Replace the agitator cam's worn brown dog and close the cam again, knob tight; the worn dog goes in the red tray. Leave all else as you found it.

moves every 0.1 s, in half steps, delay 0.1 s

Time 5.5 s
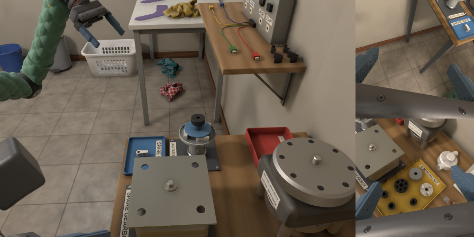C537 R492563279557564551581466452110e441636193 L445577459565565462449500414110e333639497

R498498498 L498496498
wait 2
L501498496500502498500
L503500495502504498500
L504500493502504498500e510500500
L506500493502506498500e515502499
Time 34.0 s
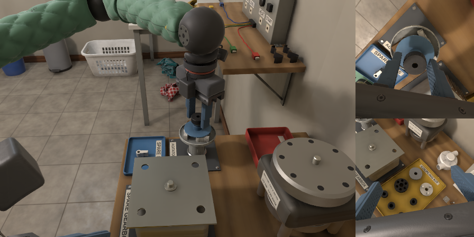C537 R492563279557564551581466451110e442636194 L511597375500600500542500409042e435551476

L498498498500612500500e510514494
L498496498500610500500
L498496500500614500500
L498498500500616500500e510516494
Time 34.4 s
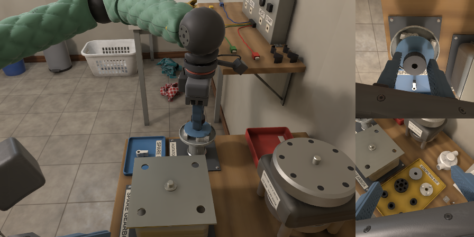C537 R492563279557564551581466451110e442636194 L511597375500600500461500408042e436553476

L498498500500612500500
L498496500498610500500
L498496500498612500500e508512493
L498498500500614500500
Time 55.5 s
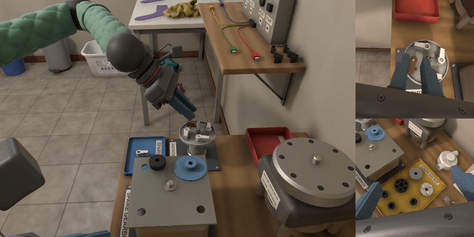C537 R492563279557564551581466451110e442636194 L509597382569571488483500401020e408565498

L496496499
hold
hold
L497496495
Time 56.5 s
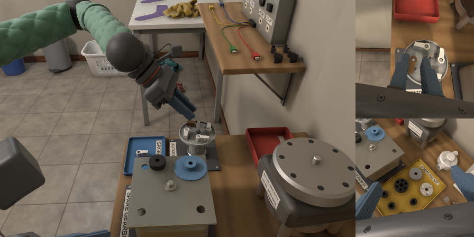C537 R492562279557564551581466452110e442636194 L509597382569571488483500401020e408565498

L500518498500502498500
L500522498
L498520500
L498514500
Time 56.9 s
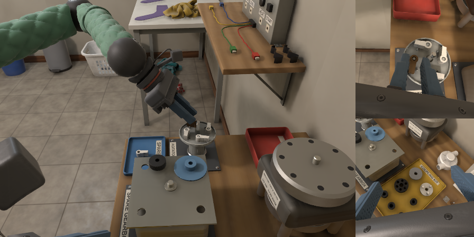C537 R492562279557564551581466452110e442636194 L509601382570570487482500402020e408567498

L498506498500500500480
hold
L497498497
hold
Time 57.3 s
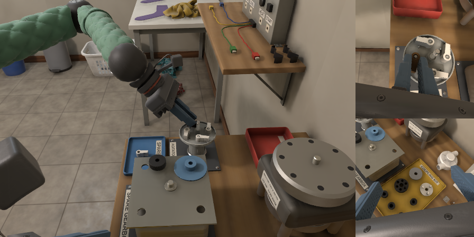C537 R492562279557564551581466452110e442636194 L509603382570570487482500402009e408568498

hold
L498492498
L498484498
L498474498
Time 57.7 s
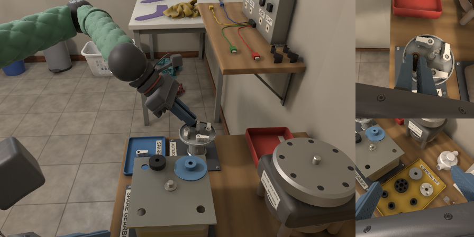C537 R492563279557564551581466452110e442636194 L509602382570571487482500402008e408568498

L500468498
L517464496502502500500
L541468493502506500500e528484484
L574484490500512500500e541488474
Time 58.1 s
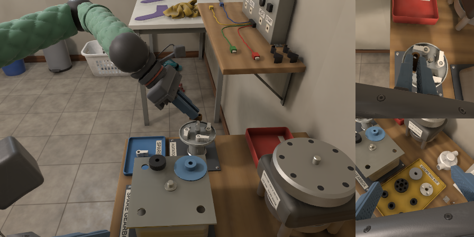C537 R492562279557564551581466451110e442636194 L513596381569571486480500402008e410565497

L600498485500516500500
L612514484500520500500
L612522484500524500500
L612530486500526498500e558514458
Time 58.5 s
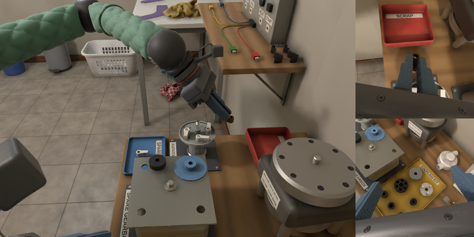C537 R492563279557564551581466451110e442636194 L536598379566572476466500406008e421566490

L608534485500524498500
L606538484498522498500
L597540487498518498500
L572538491500512498500
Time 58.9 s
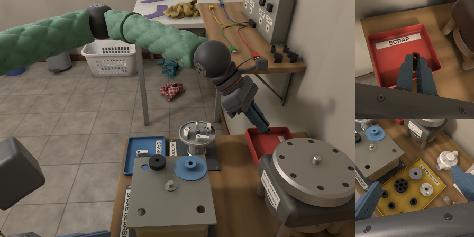C537 R492563279557564551581466451110e442636194 L559607376561571466451500413008e432570481

L541530493500506498500
L515516495
Le510502490
L496496499500500498500
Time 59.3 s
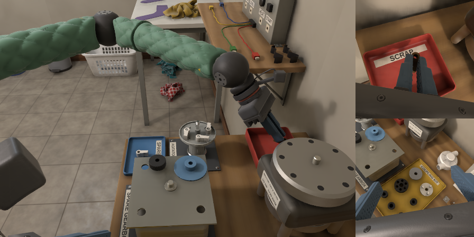C537 R492562279557564551581466452110e442636194 L565612375561571464449500414008e435572478

hold
hold
hold
hold
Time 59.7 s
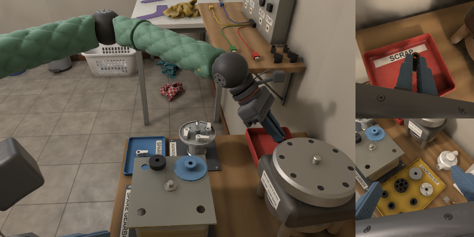C537 R492563279557564551581466451110e442636194 L565612375561571464449501414008e435571478

L498506498
L498518498
L498526500
L498528500
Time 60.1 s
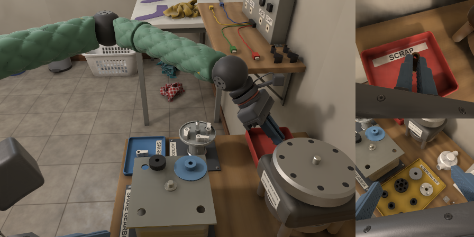C537 R492563279557564551581466451110e442636194 L565615375561571464449501414008e435573478

L498526500
L498518498
L498508498
L497502497500500500512
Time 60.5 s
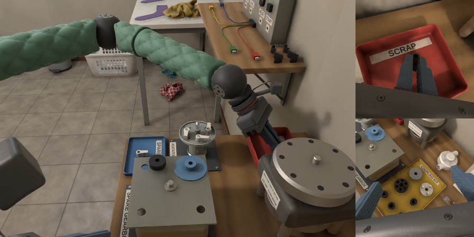C537 R492563279557564551581466452110e442636194 L565620375561570464449501414008e435575478

L496500499
hold
hold
L498494498
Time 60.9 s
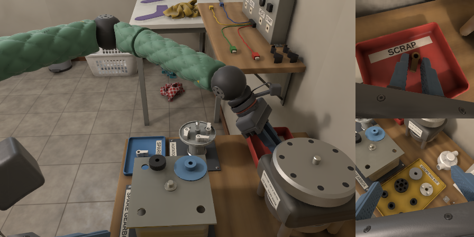C537 R492562279557564551581466452110e442636194 L565621375561570464449500414020e435576478

L498484498
L494472499502502500500
L476454499509508498500
L453438498519518498500e494466509
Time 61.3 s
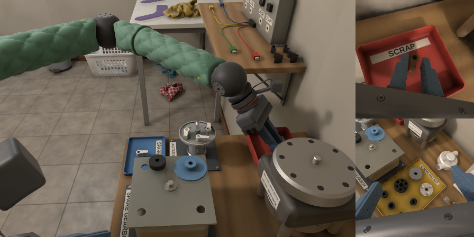C537 R492563279557564551581466452110e442636194 L563616375560571464447503415020e434573479

Re496504501 L429432499531532497500e487454513
L409432496540544496500e480450516
L398442498550554497500e481454514
L395444495554564496500e481452512
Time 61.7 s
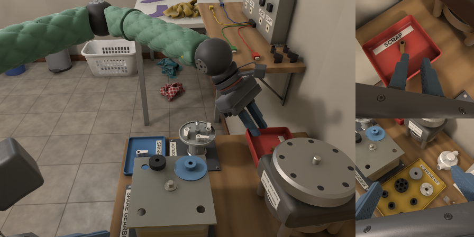C537 R492562279557564551581466451110e442636193 L545602375553579469425526440020e429562483

L395452495556572498500
L390458496557580502500
L392464497553584503500
L392470497550586505500
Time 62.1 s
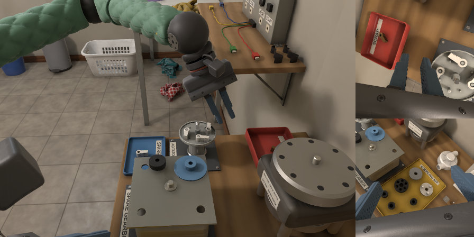C537 R492562279557564551581466452110e442636194 L523594374538590477408539502020e424554486

L390478496547588508500e496472499
L388486496543590511500e499474496
L386498495536592512500e496482499
L386514495531590515500
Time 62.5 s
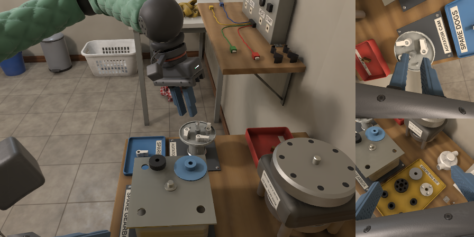C537 R492562279557564551581466452110e442636194 L502591374523596486426526561020e422549487

L394538497527584516500
L404562497523580517500
L429584499517568516500e513532497
L453592498511554515500e518532492
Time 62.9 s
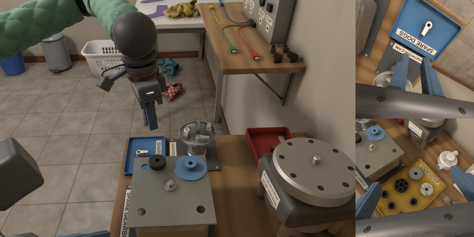C537 R492563279557564551581466452110e442636193 L481601374507600496473506596020e420550488

L474578498508536510500
L486552497505520505500
L494524499502508502500
L498506500
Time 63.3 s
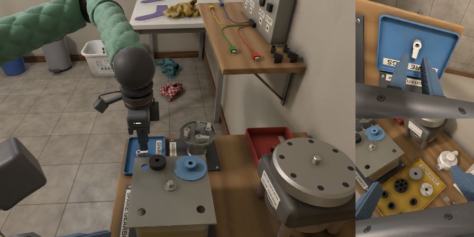C537 R492563279557564551581466452110e442636194 L477616374500600500496500600020e423556488

hold
L498498498500500500500
L498500498
L498508498
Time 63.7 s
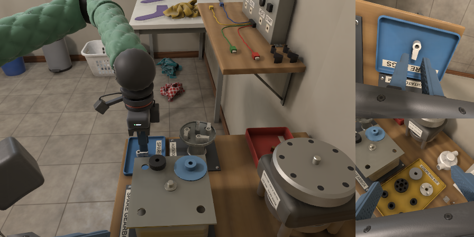C537 R492562279557564551581466452110e442636194 L477616374500600500497500600020e423556488

L497518497500498500500
L497522497
L498520498
L498514498
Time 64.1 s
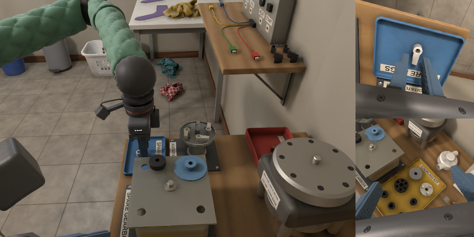C537 R492563279557564551581466452110e442636194 L477620374500600500496500600020e423558487

L498508500500500500480
L498502500
hold
hold
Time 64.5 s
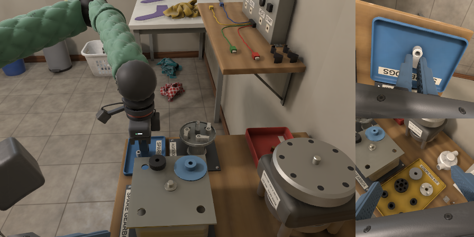C537 R492562279557564551581466452110e442636194 L477623374499600500496500600009e423559487

L498496498
L498488498
L498474500500496498500
L500456500500470498500e503482495
L504442501500440500500e504472493
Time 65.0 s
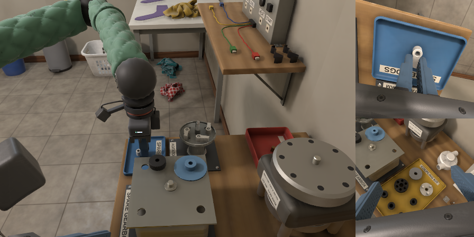C537 R492563279557564551581466452110e442636194 L477619374500600500492500600009e423557488

L512438503500420500500e506472489
L516444503500408500500e506472489
L520452504500402500500
L521458505500402500500
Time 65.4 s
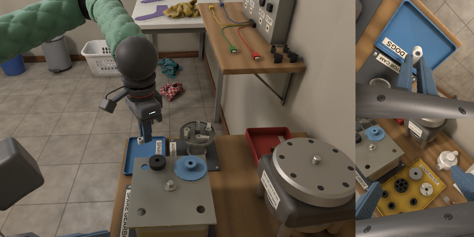C537 R492562279557564551581466451110e442636194 L480607374500600500436500577009e422550487

L523464505500400500500e508480490
L527468508500402500500
L529470508500402500500
L533474509500400500500e514486485
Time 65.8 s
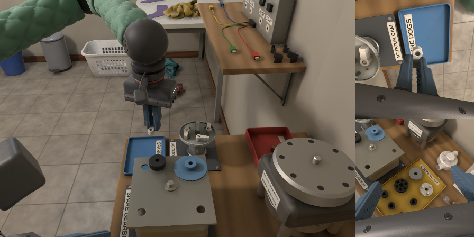C537 R492563279557564551581466451110e442636194 L485600376500600500401500513009e423547486

L535480510502402500500e514480485
L539482511500400498500
L541486511500400498500
L543490511500402500500e518490482
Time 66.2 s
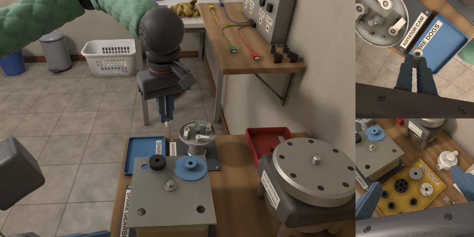C537 R492563279557564551581466451110e442636194 L494597379500600500417500444009e424543484

L548496513500404500500e521490480
L552504514500408498500e523494478
L541514511502432498500
L525516506500456500500
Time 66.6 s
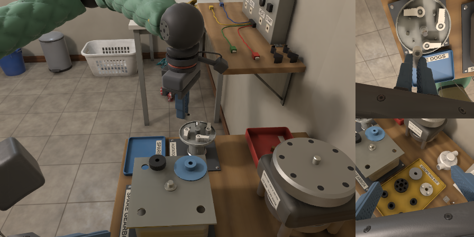C537 R492563279557564551581466451110e442636194 L504597382500600500471500404009e427541481

L510510502500478500500
hold
L498496500
hold
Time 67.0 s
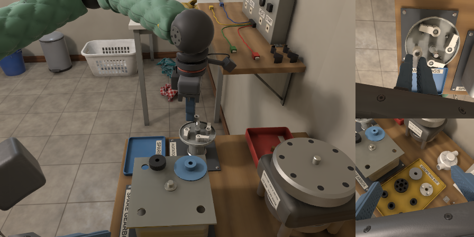C537 R492562279557564551581466452110e442636194 L507600382500600500485500401009e427542481

hold
hold
L498502500
L498506500
L498508500
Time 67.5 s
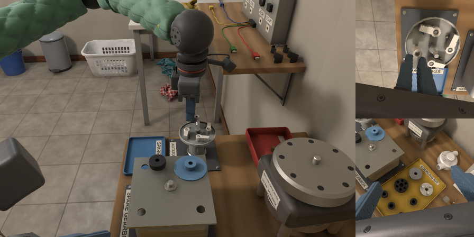C537 R492563279557564551581466451110e442636194 L507601382500600500485500401009e427542481

L498510500
L498512500
L498512500
L498510498
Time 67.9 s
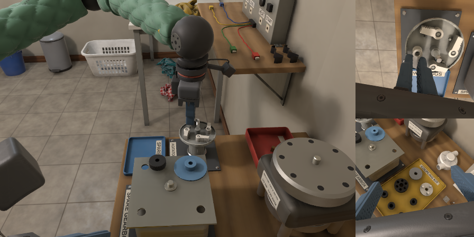C537 R492563279557564551581466452110e442636194 L507604383500600500485500401009e428544481

L497508497
hold
hold
hold
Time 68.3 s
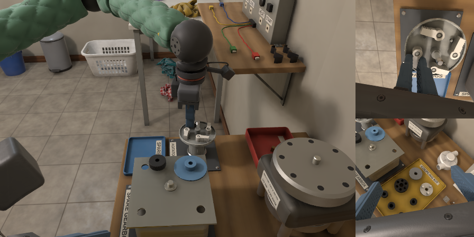C537 R492562279557564551581466452110e442636194 L507605382500600500485500401009e428544481

L498500500500500500511
hold
hold
hold
L498490498
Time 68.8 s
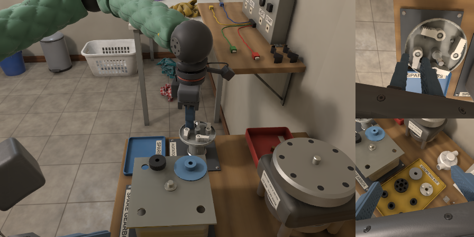C537 R492563279557564551581466451110e442636194 L507605383500600500485500401020e427544481

L498480498
L498460498498500498500
L497436495498500491500e497476495
L496412489498502483500e487466501
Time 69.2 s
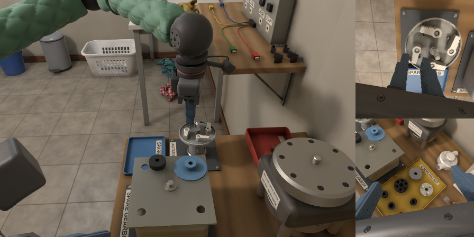C537 R492563279557564551581466452110e442636194 L507598382503600499485499401020e426541482

L496394479496502472500
L498398465493504466516
L500408445492504463500
L500432424490504461500e510478484
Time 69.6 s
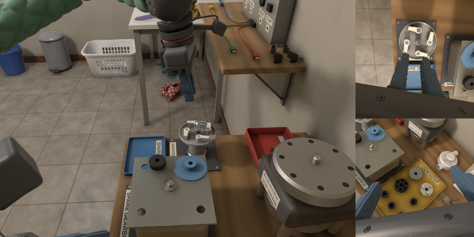C537 R492562279557564551581466451110e442636194 L507579377522597495482499402020e423536483

L500462406491504457500e522482476
L498496397491506455500e534494468
L496526395493506457500
L497550401492504461500
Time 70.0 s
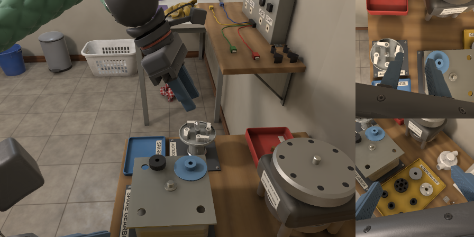C537 R492562279557564551581466451110e442636194 L507574357551585488479499402036e425531479

L498566416493502468500
L497568438495502474500e549534466
L498554465497502485500
L497530485
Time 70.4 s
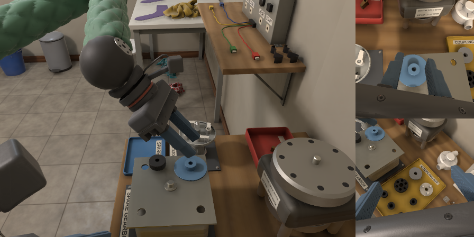C537 R492563279557564551581466452110e442636194 L507588340568571484477500403036e437537471

L497514497498500498500
L498500500500500498500
hold
hold
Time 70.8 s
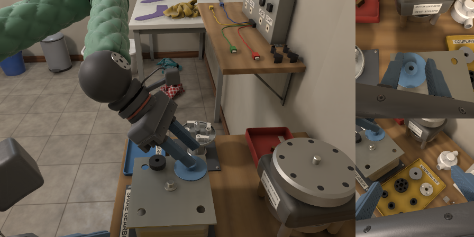C537 R492562279557564551581466451110e442636194 L507590340569571484477500403036e438539470

L498498502
hold
L497500503
hold
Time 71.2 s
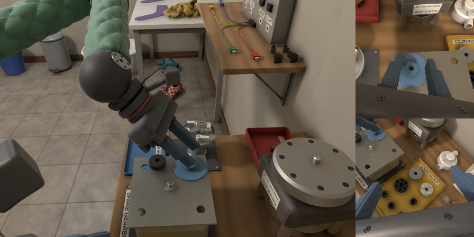C537 R492563279557564551581466451110e442636194 L507591340569571484477500403036e437539470

L500498502
hold
hold
L498508500
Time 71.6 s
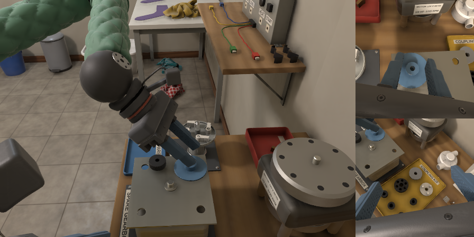C537 R492563279557564551581466451110e442636194 L507591340569571484477500403036e437539471

L498520500
L498524500
L498522500e506512499
L498514500
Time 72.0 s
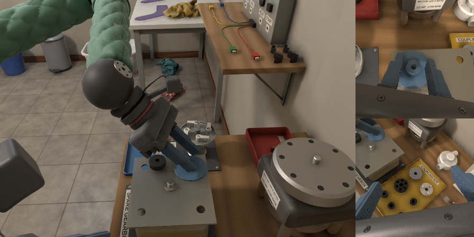C537 R492563279557564551581466451110e442636194 L507596341569571484477500403036e438542470

L498506500500500500464
hold
L498500500
hold
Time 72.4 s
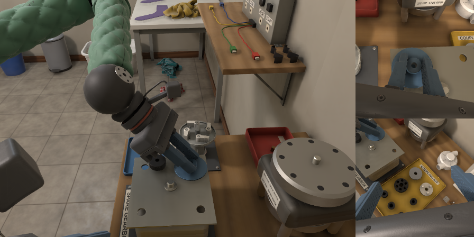C537 R492563279557564551581466451110e442636194 L507597340569571484477500403023e438542470

L498496500
L498488500
L497478503
L501470523500506500500
L506466548500512500500
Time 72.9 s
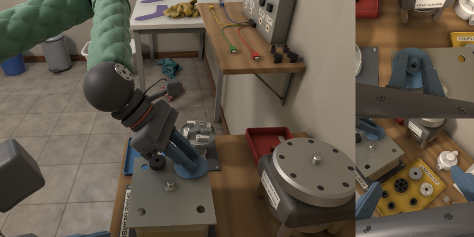C537 R492563279557564551581466451110e442636194 L507594341569571483476500403023e436541473

L511468582500522500500e424514573
L516474606500530502500e403524589
L516486614498532500500e397534586
L516498606498530498500e409538570
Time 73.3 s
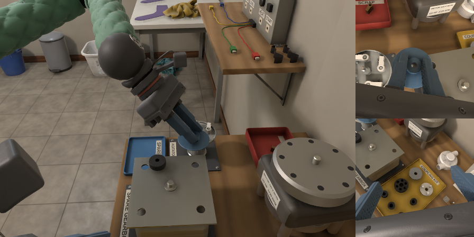C537 R492562279557564551581466452110e442636193 L510589360564571472459500409023e416545490

L512510576498520498500
L507516542500510500500
L501512515
hold
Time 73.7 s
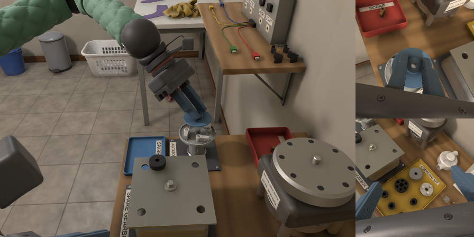C537 R492562279557564551581466451110e441636193 L513592374560571463448499415023e406550497

hold
hold
L498496500
hold
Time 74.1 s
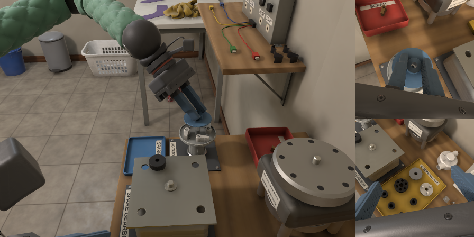C537 R492562279557564551581466452110e442636194 L512592374560571463448500415023e406550497

L499496496
L499494494
hold
hold
